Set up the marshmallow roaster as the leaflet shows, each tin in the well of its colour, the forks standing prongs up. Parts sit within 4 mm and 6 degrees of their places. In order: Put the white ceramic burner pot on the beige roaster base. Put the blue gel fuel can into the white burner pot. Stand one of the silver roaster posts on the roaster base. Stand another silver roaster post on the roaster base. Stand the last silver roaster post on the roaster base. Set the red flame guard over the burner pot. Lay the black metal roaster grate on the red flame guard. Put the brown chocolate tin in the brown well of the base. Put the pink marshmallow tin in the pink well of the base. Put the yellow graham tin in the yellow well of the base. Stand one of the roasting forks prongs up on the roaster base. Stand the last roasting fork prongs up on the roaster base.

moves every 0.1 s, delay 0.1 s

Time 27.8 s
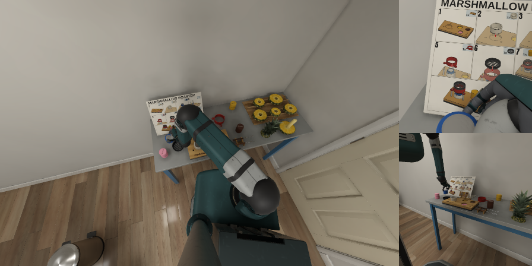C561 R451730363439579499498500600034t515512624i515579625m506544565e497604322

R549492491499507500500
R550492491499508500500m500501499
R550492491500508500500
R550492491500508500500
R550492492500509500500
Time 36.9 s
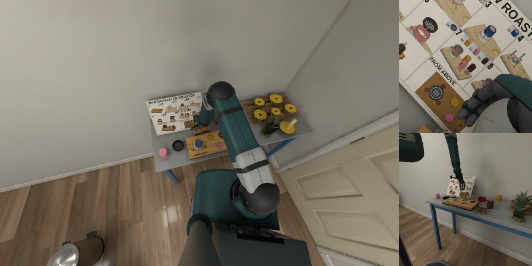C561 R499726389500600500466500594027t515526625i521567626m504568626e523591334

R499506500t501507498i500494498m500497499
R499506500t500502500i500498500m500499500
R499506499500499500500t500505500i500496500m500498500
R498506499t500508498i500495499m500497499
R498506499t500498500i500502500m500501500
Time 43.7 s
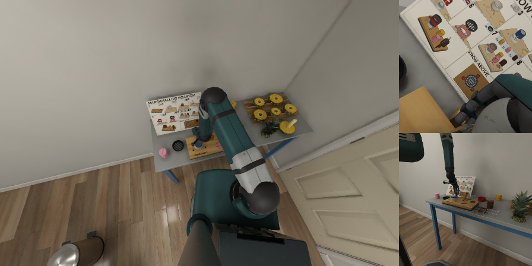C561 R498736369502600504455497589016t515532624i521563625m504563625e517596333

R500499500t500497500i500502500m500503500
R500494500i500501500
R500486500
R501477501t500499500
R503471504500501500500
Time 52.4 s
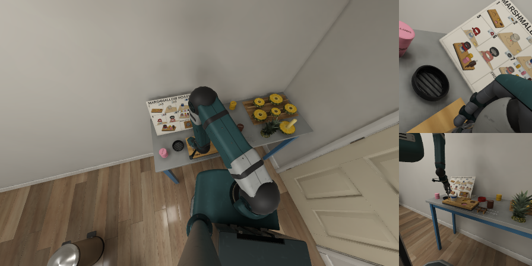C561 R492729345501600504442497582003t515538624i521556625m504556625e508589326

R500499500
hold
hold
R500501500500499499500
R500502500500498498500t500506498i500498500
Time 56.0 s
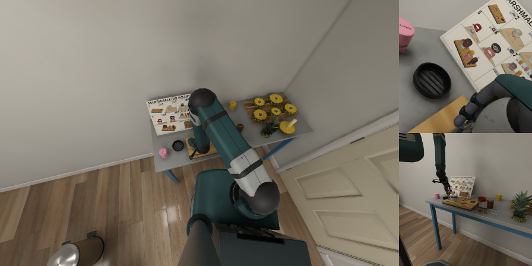C561 R492732345501600502444499583003t515538624i521556625m504556625e507592327

R501505500m500495498
R500508500
R500509500
R500507500
hold
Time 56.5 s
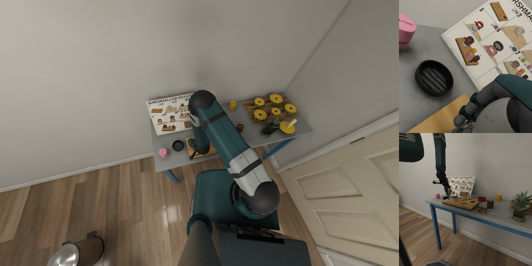C561 R492735345501600502444499583003t515538623i521556625m504556625e507595327

hold
R500501500t500505498m500496498
R500502500t500502500i500499500m500499500
Rt500499500i500501500m500501500
Rt500497500i500504500m500504500
Rt500495500i500506500m500505500
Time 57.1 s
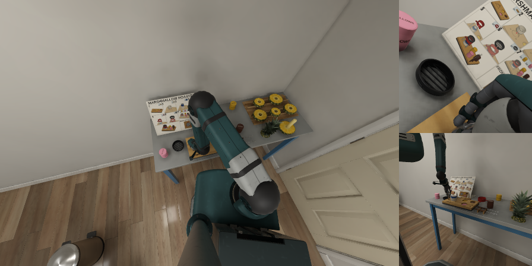C561 R492736345501600502444499583005t515537624i521556625m504557625e507596328

Rt500496500m500504500
Rm500504500
R500499500t500497500i500503500m500504500
R500492500t500497500i500503500
R500482500t500497501
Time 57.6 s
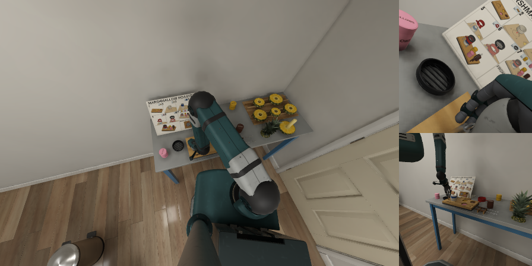C561 R492736345501600502444499583017t515532624i521563625m504564625e507594327

R502474502500501500500t500497501
R505470507500502500500
R510474516500505500500
R515482525499507500500
R521489535499509500500
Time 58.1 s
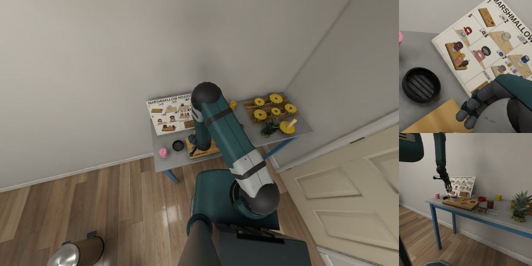C561 R494722350501600502448498586021t515528625i521565625m504565625e514581326

R526492543500511500500
R529494547500512500500
R530496548499511500500
R530498548499511500500
R530500548500510500500
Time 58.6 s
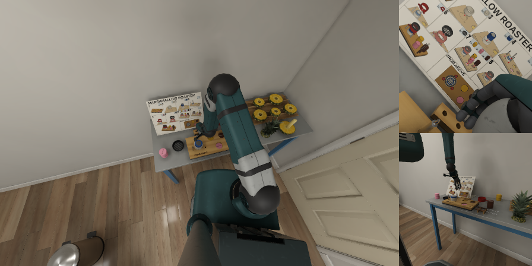C561 R508719373501600500467500594021t515528625i521565625m504565625e527580331

R530500546500509500500
R529499544500508500500
R524499536501507500500
R517500526501505500500
R510500514
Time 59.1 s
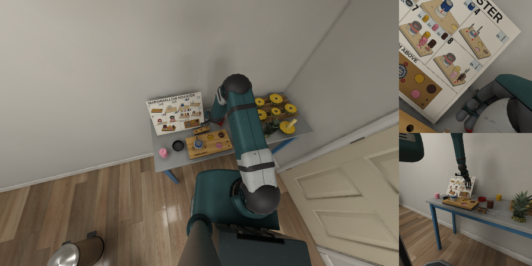C561 R521719395500600500481500598021t515528625i521565625m504565625e537585336

hold
hold
R501499500
hold
hold
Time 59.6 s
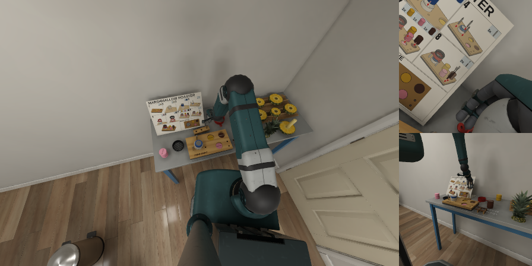C561 R523719398500600500482500598021t515528625i521565625m504565625e537585336

R499507500
R497515499
R495522499500499500500
R494525499
R494524499500499500500
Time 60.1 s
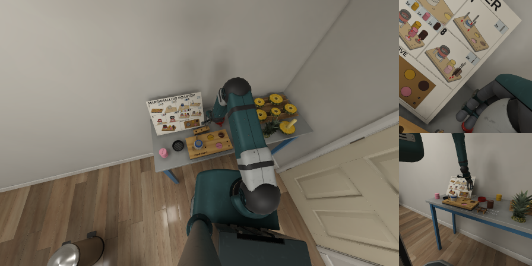C561 R521726398500600500481500598021t515528625i521565625m504565625e536593338

R495523499
R496520499500499500500
R497515499
R498508500
R499503500
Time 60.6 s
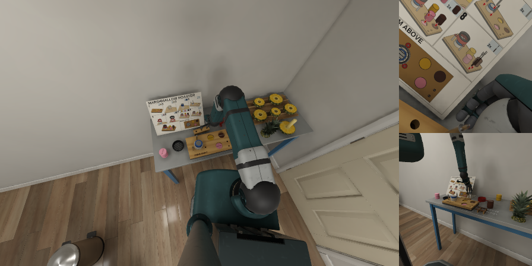C561 R519737397500600499480501598021t515528625i521565625m504565625e534601340

hold
hold
Rt500506500i500497501m500496501
hold
Rt500506500i500496500m500495500
Rt500505500i500493500m500494500
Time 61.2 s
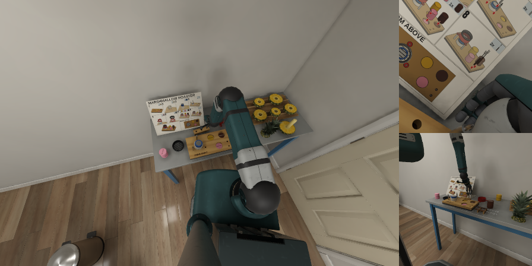C561 R519737397500600500480500598014t515533625i521562626m504562626e534602340

Rt500503499i500496499m501498499
Rt501507498i500494498m501497499
Rt500502499i500498499
Rt500505499i500496499m500497499
Rt501508498i499494499m500496499
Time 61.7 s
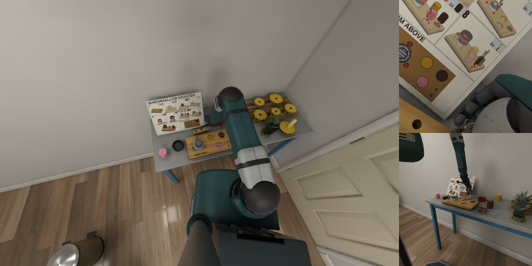C561 R519737397500600500480500598006t515537624i521557625m505558625e534602340

Rt501509497
R500495500
R500487500
R500478498m500496498
R501472496t500507498
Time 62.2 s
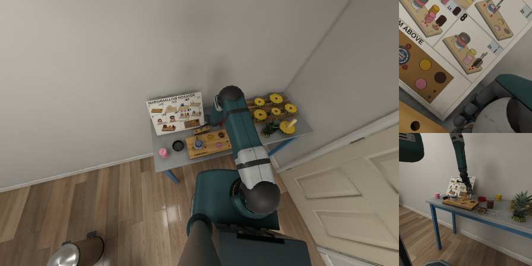C561 R519733397500600500480500598003t516538624i521556625m504557625e535597339

R501473488
R502479476501499500500
R502488463
R502495453501498500500m500497499
R501499447501498500500i500496498
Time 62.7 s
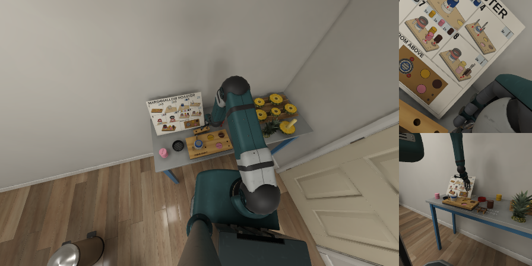C561 R520723385500600501479499598003t515538624i521555625m504557625e534584335

R499500444500497500500t500507498
R496500447500496500500i500497499
R492501451501495500500
R490502461500495500500
R490505474500496500500
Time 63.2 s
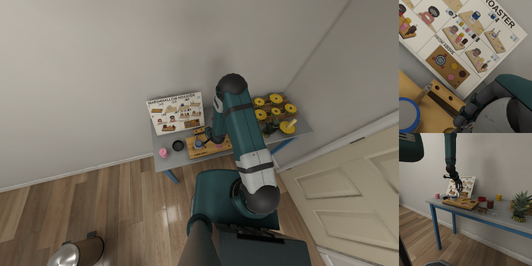C561 R518722357499600503472496596003t515538624i521555625m504557625e529583333

R492510486500497500500m501496498
R496517494t500505499
R498516498
hold
R499501500500500500500i500498499m500497499
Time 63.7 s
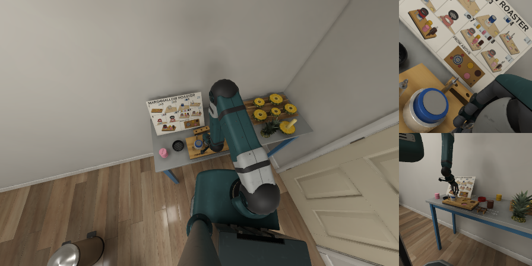C561 R516729351499600503468497595003t515538624i521555625m504557625e525589334

Rt500505498
Rt500504499i500499500
R500500500499500500500t500503499m500497499
R500501500498501500500
R500501500497501500500
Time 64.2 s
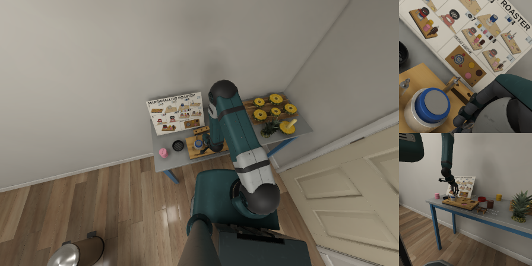C561 R515729351499600502468498595004t515537624i521555625m504558626e525589334

R501501501497501499500i500499499
R501500501498500499500t500502499m500498499
Ri499500500
Rt501503499m500497499
Rt501506498i500498499m500496498
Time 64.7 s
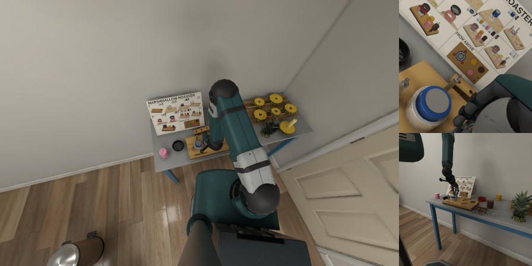C561 R516729352500600499469501595005t515537624i521556625m504557626e526589334

Ri500497498
R500499500i500497499
R500497500501499500500t500507498i500497499
R500496499503498500500t500508498i500496499m501496498
R500496499503498500500
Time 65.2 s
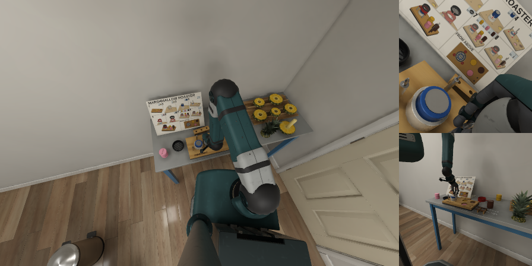C561 R516729352500600500468500595003t516538624i521555625m504557625e526588334

R500497500502499500500i499496499
R500498500t500507498i499497499
Rt499506498i499498499m500496498
Rt499505498
Rt499504499m500497499
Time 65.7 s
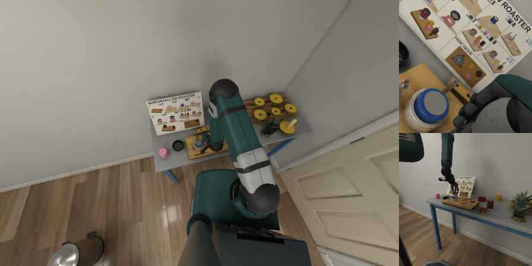C561 R516728352500600503467498594003t516538624i521555625m504557625e525588334

R500500500501499500500i500499500
R500501500503498499500t500505499i500498500m500496499
R500502499504497499500t500505498
R500503499505497499500i500498499m501497498
R501503499506497499500t499503499i500499499
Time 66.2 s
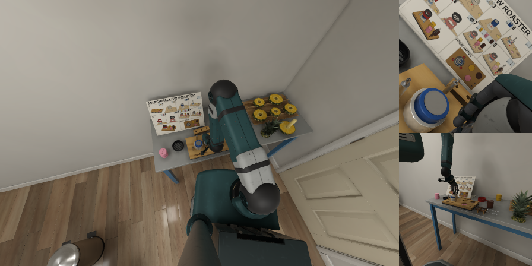C561 R516728352501600507464494593003t515538624i521555625m503557626e525591335

R501503499505497499500t499502500i500501500m501498499
R500502499504498499500t500504499i500499500m500496499
Rt500507498i500498499m500495498
Rt500506498
R500499500500500500500t500504498i500498499m500497498
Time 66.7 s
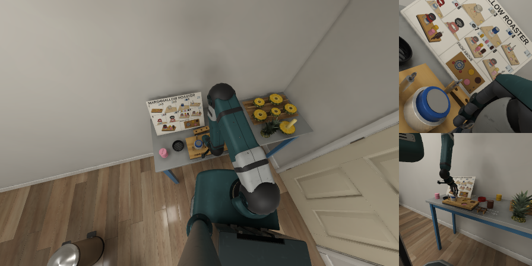C561 R516729351502599514460488591003t515538624i521555625m504557626e524594335

Rt500504499i499499500
hold
R500500500502499500500t500507498i499497499m500496498
R500500500503498499500
R500500499504498499500t500506498i500497499
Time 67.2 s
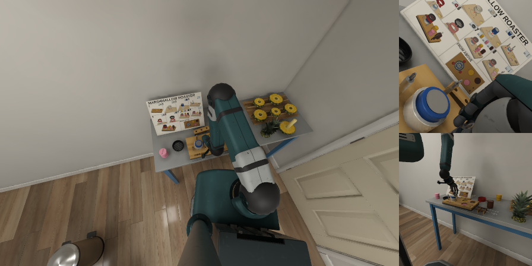C561 R516729351502599515459487590003t515538624i521555625m504557625e524594336

R500501499t500505498
R500503499i500498500
R500504500
R500504500i500498499
R500503500
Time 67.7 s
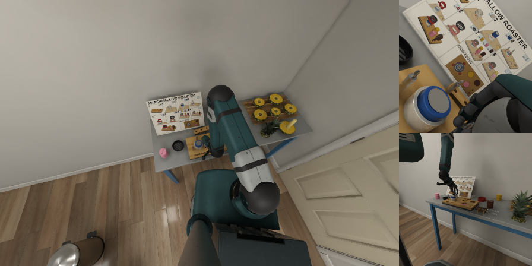C561 R516731351502598518457484589003t515538624i521555625m503557625e524597336

hold
Rt499506498i500497499
Rt499507498m501495498
Rt499508498i499496499
R501502500t500508498
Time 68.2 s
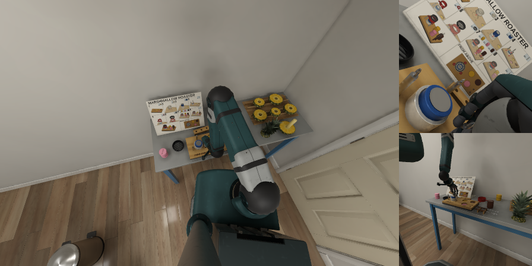C561 R516731351502598518457484589003t515538624i521554625m504557625e524597336

R501506500
R500509500t500506498i500498499m500496498
R500511500i500499500
R500509500t499504499i500501500m501496499
R500506500m501496499
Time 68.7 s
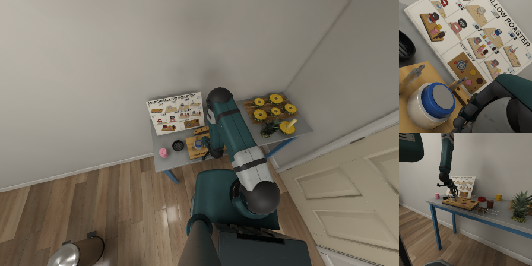C561 R516734351502598519458484589001t516539624i521553625m503558625e524601337

Rt498503499
hold
hold
Rt499502499m500498499
R500502500t500501500m500499500
Rt500498500i500502500m500502500
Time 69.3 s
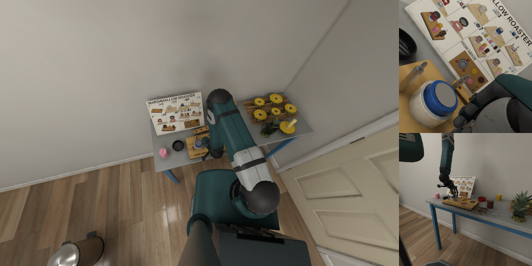C561 R516735351502598518458484589003t516538624i521554624m504558625e524602337

Rt500496500i500505500m500504500
Rt500493500i500508501m500507500
Rt500493500i500507501m500506500
Rm500502500
Ri500502500
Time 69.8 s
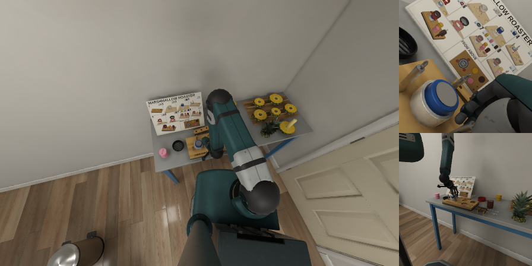C561 R516735351502598518458484589018t516531624i521562625m504565626e524602337

hold
Rt499504500i500497500m500496500
Rt499505500i500496500m500495500
Ri500495500m500495500
Rt500504500i500495500m500495500
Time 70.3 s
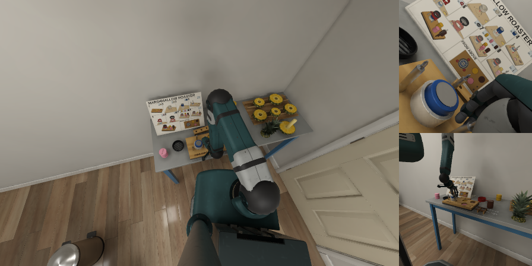C561 R516735351502598518458484589012t515533624i521560625m504560626e524602337

Rt500504500
Rt501500500i500499500m500499500
Rt501503499i500497499m500498499
Rt501506498i500496498
Rt500504499i500498499
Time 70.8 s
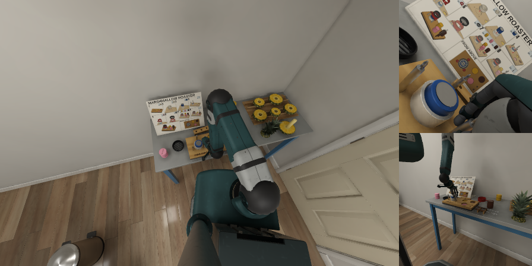C561 R516735351502598518458484589006t515535624i521556625m504557625e524602337

R500498500t500504499i500497499
R500495500499501500500t500505499m500498499
R500495500498501501500i500496499
R500497500497502501500t500506498m501497499
R500498501496502501500i499496499
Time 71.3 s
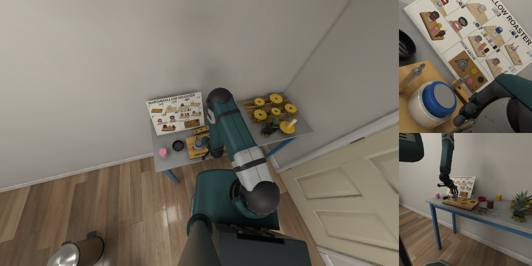C561 R516734351502599516459486590004t515537624i521556625m504556625e524599337

R500499501496503501500t500507498i499495499
R501499501496503501500i499495498m500496498
R501499501496502501500t500508498
R500499501496502501500
R500499501496502501500m500497499
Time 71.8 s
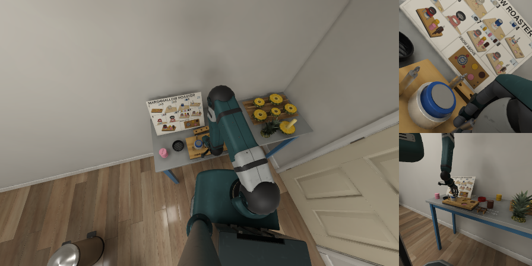C561 R516734352501600509463492593004t515537624i521555625m504556625e524596336

R500499501496503501500t501507498i500496499
R501499500497503501500
R501499500497502501500
R500499501496502500500t500506498
R500499501496503501500t500505499i500497499
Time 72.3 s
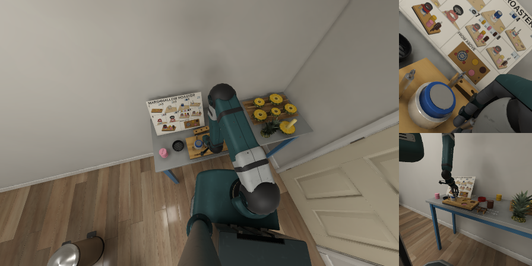C561 R516733352500600502468498595003t515537624i521555625m504556625e525594336

R500499501496503501500
R501499501497502501500t500504499
R501499500497502500500i499498499m500498499
R500499500t500503498
R500499500499501500500t500503499i500499500
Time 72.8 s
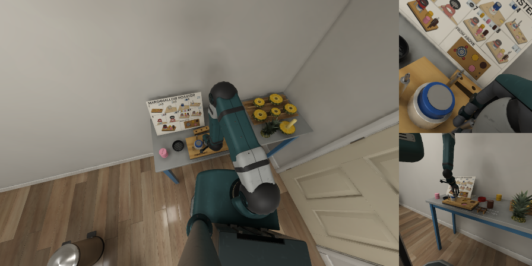C561 R516733352499600496472504596004t515537624i521555625m504556625e526592335

hold
Rt500506498i500497499m501497499
Ri499496498
R500501500501500500500
R500502499502500501500t500506499
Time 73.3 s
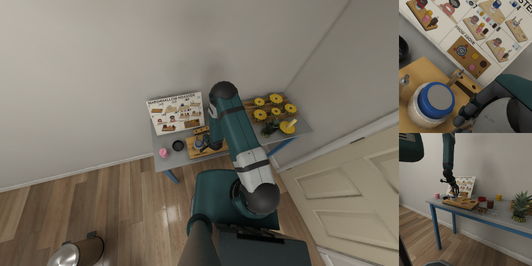C561 R516733352498600496473504596004t515537624i521555625m504556625e526592335

R500502499503501502500t500508498i500495499m500496498
R501502499503501502500t500509498
R501502499503501501500t500508498
R500502499503500501500t500506498i499496499
R500501499502500501500t500504499i499498499m500497499
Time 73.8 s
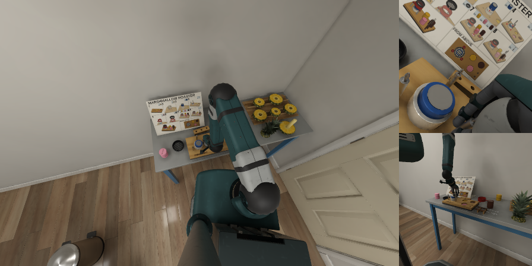C561 R516734352496600501474498597003t515537624i521555625m504556625e525595336

Rt500503499i500499499
Rt500502499m500498499
Ri500499500
R500500500
R500501500t500504499i499498500
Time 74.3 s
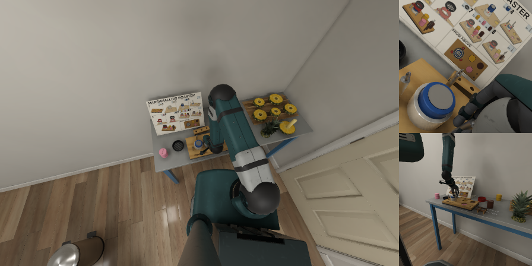C561 R516734351495600502474497597004t515536624i521555625m504556625e525596336

R501503501m501497499
R501503501i500498499
R501502501
R501503500t499503499m500498499
R500504500
